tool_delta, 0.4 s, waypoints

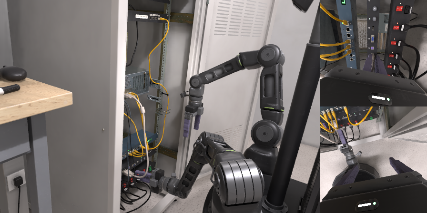R 204 531 1199, 0 100 0, 54 0 84, 110. L -54 777 1144, -87 8 49, -3 98 -21, 13. Camera 1111, 3 33 95, 100 -8 0

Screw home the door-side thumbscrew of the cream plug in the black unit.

R500501500500500500500 L499492505500500412500
